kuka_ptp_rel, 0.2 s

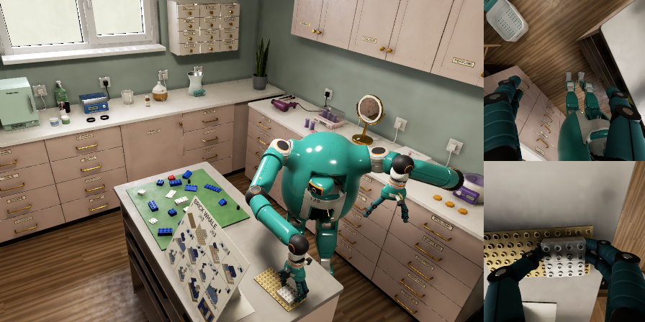R joints 85 38 -61 59 78 -90 -6, 603 -166 26, 0 1 -100, 73 69 1, 57, tips 0 -38 145, 12 36 146, -12 36 146. L joints 98 66 -50 111 -71 110 -18, 398 184 264, 0 -1 -100, 0 -100 1, 126, tips 0 75 145, 12 -74 147, -12 -74 147. Torso joints 467. Base. Camera 1511 -339 1105, -86 -4 -50, -8 100 5

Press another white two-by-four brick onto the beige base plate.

R: PTP_REL {A1 0.23, A2 0.21, A3 0.17, A4 0.37, A5 0.00, A6 -0.10, A7 0.16}
R: GRIP(42.7)
R: SET_thumb({thumb_x 0.0, thumb_y -6.5, thumb_z 1.8})
R: SET_index({index_x 0.0, index_y 5.6, index_z 2.1})
R: SET_middle({middle_x 0.0, middle_y 5.4, middle_z 1.3})
L: PTP_REL {A1 0.07, A2 0.02, A3 0.03, A4 -0.04, A5 0.01, A6 0.04, A7 -0.02}
